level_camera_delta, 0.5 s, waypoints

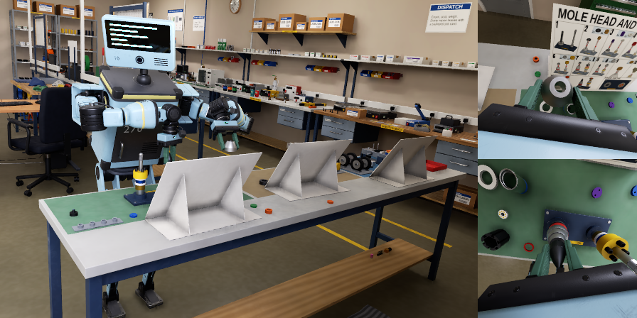R -262 455 1636, 1 100 0, -52 0 -86, 28. L -6 375 1650, 31 74 -60, -89 0 -46, 57. Base. Camera 1438, 2 25 97, 100 -9 0

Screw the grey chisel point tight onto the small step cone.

R498503499501626500472 L500500500500500500490 B500500500
